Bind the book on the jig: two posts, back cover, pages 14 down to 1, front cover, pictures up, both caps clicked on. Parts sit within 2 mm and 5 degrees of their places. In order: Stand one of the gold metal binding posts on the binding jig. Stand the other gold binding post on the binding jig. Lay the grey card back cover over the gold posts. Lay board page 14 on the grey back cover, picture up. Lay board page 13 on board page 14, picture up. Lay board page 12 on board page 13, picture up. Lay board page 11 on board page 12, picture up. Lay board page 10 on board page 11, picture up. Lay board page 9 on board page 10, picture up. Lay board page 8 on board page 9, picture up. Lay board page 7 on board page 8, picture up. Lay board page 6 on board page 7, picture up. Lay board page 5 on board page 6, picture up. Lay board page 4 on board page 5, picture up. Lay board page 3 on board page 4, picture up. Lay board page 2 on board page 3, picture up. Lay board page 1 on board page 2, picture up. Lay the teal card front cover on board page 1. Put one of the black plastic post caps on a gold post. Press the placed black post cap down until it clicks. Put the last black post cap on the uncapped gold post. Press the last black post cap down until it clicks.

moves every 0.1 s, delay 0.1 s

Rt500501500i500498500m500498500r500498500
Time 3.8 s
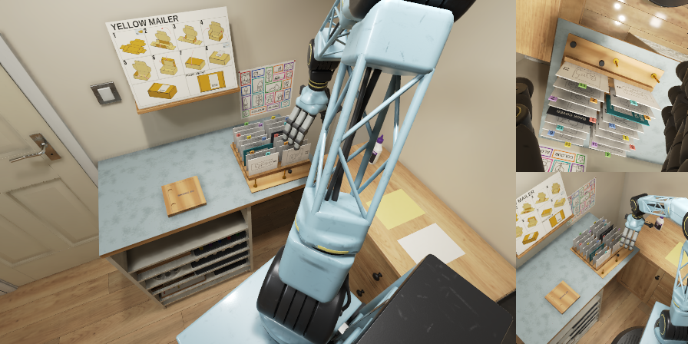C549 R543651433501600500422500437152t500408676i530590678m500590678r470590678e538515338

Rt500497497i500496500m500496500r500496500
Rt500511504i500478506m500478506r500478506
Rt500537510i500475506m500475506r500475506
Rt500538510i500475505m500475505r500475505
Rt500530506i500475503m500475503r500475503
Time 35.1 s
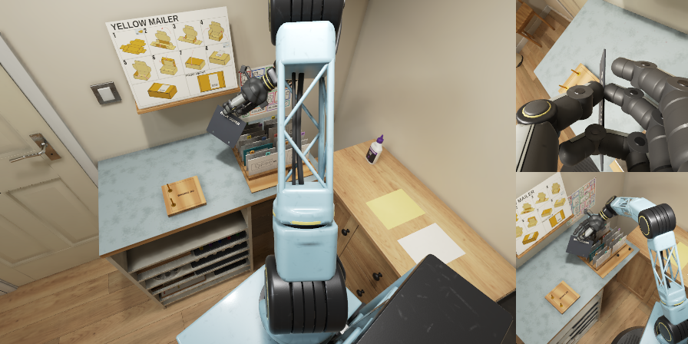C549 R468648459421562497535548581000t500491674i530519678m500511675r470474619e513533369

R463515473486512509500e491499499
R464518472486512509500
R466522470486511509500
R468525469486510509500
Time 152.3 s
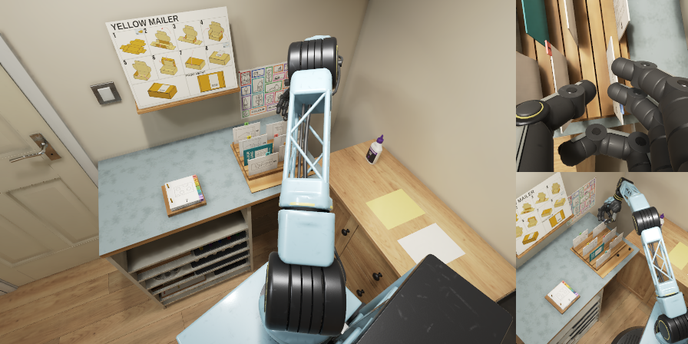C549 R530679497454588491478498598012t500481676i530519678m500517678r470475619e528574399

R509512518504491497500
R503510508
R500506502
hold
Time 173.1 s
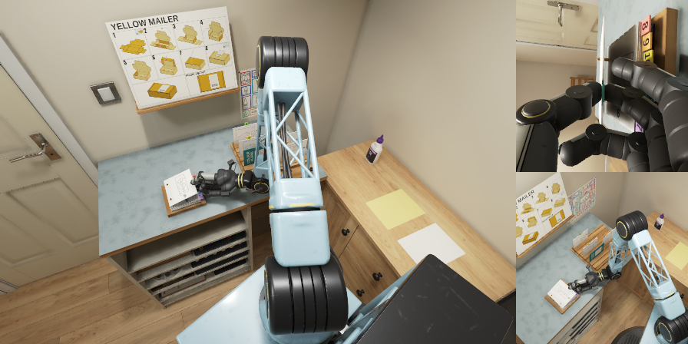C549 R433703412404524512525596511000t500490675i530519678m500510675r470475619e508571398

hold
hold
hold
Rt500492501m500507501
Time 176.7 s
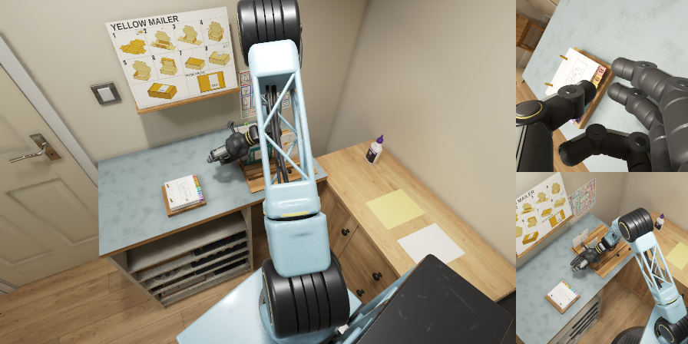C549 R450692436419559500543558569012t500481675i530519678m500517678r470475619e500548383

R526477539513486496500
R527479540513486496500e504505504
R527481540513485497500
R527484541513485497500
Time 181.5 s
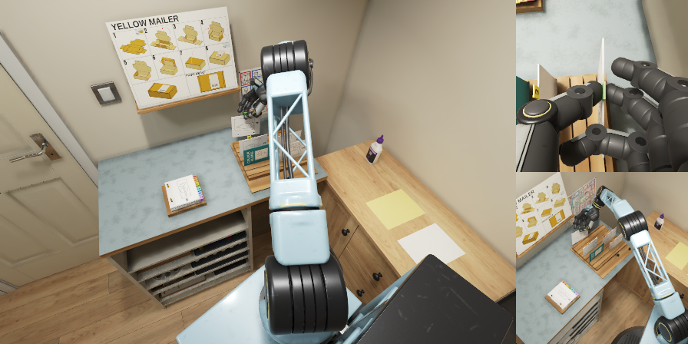C549 R484678494435574486478499597000t500491675i530519678m500510675r470475619e512576401

R497497497490517506500
R491500495490517506500
R484500492489517506500
R477499489489516506500
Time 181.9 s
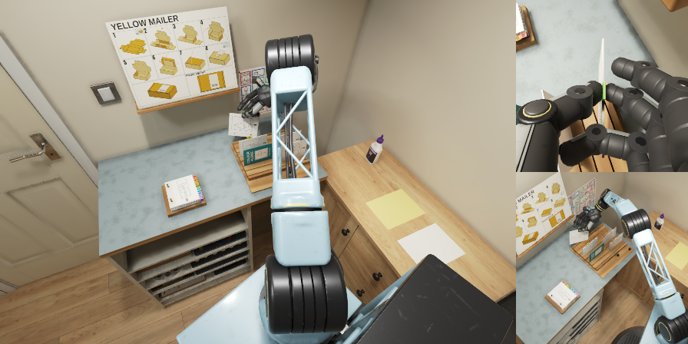C549 R481676493426567494505514599000t500491675i530519678m500510675r470475619e514572399

R470500485489515506500
R465502482488515507500e488484491
R462502479488515507500e486483490
R460504477488515507500e487484490
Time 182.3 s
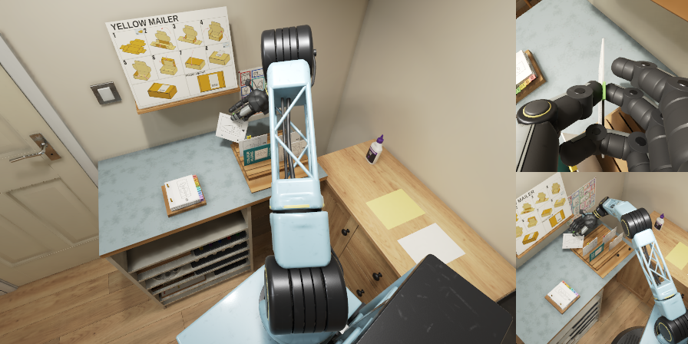C549 R471676488420560500521529593000t500491675i530519678m500510675r470475619e511566396

R460504475488514508500e490485490
R460505472487514508500
R461506469487513508500
R463507465487513508500
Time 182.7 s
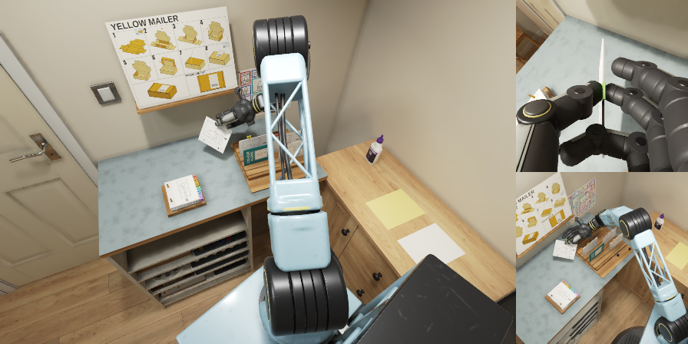C549 R452678477414551508537549579000t500491675i530519678m500510675r470475619e507560392

R466508462487513509500
R468508460486512510500e495491494
R472509456486511510500e496494495
R476510454486511510500e498496497
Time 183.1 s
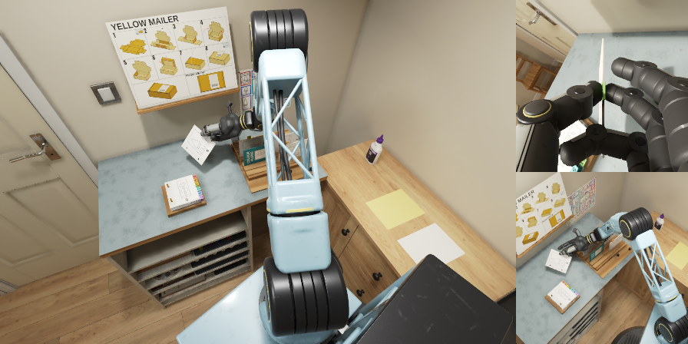C549 R438681462410542515542568561000t500491675i530519678m500510675r470475619e505556389

R481511450486511510500
R485512448486510511500
R490514446486509511500
R495514446486509511500
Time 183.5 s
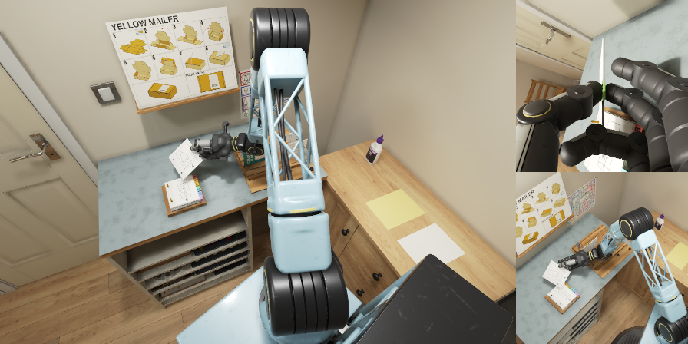C549 R430686442408532522539583540000t500491675i530519678m500510675r470475619e505554388

R499515447486508512500
R502517451486508512500
R504521462485507512500
R503521473487506512500
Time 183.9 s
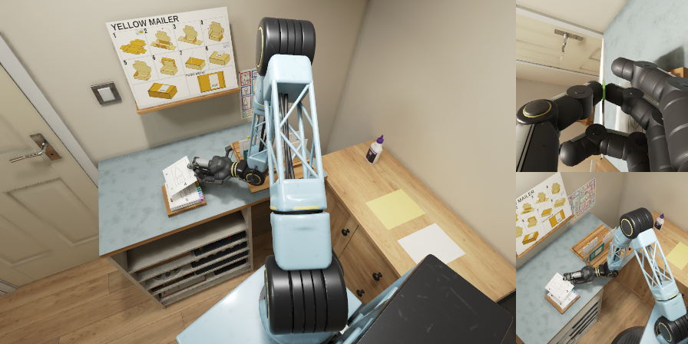C549 R430691424407523528530593521000t500491675i530519678m500510675r470475619e509561393

R502518486491504509500
R501513494495502505500
R500507499
hold
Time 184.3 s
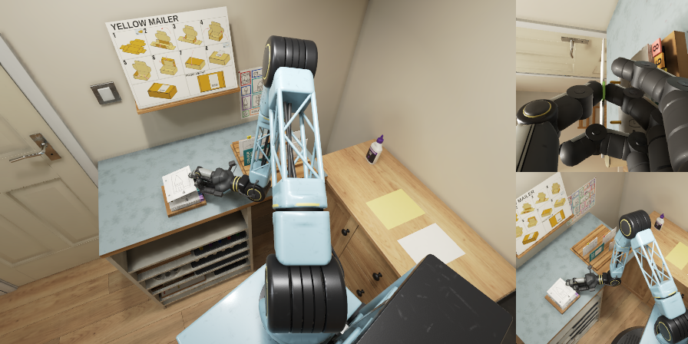C549 R431698416407516532519598506000t500491675i530519678m500510675r470475619e513573399

hold
hold
R500503500
R500507501500499501500
R500509501
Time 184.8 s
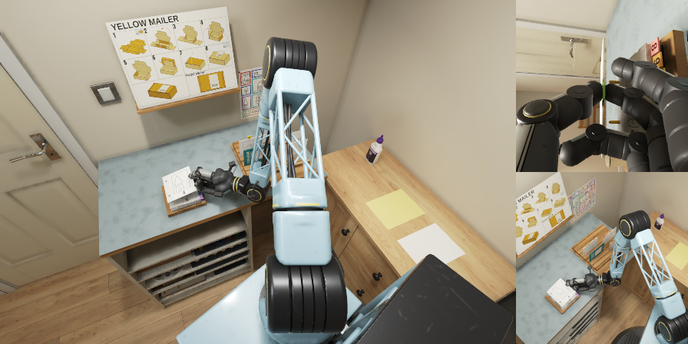C549 R431699416406516532518598506000t500491675i530519678m500510675r470475619e513574400

R501508501
R500505499501500498500
R499502499502500496500
R498500499502500494500e488488494
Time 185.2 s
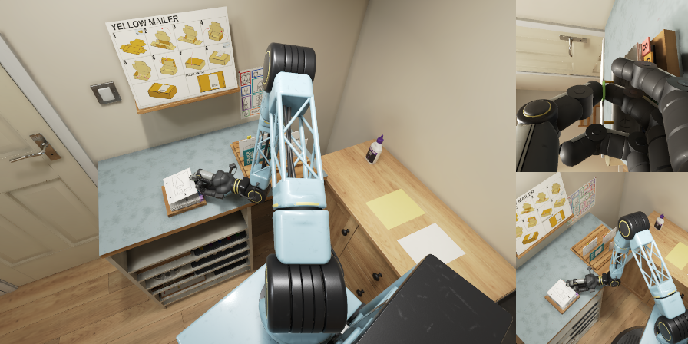C549 R431702417406515531517598506000t500491675i530519678m500510675r470475619e513577401

R498500499503500494500
R498500499503500493500
R498501499503500493500
R499500499502500495500
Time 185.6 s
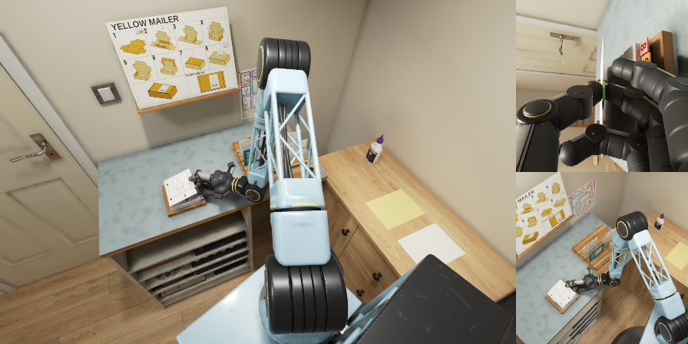C549 R430703416408522532526596510000t500491675i530519678m500510675r470475619e509573399

hold
hold
hold
hold
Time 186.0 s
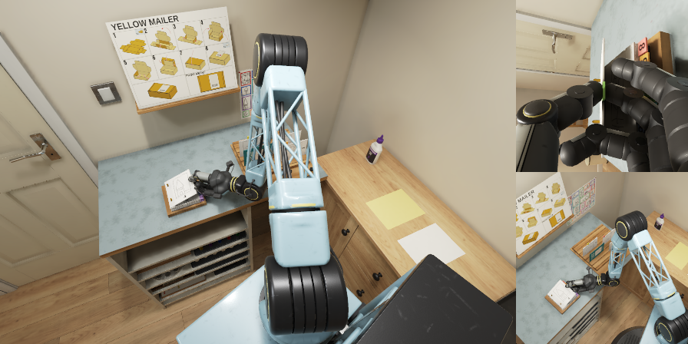C549 R430703416409525532530595512000t500491675i530519678m500510675r470475619e507571398

hold
Rt500509496m500485492
Rt500486501m500510500
Rt500479501m500510499
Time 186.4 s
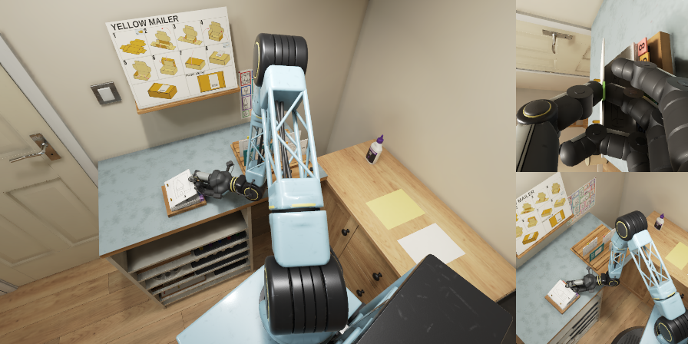C549 R430703416409525532530595511000t500491675i530519678m500510675r470475619e507571398

Rt500478500m500510498
Rt500493501m500508500
Rt500506500m500506503
Rt500510500m500503504
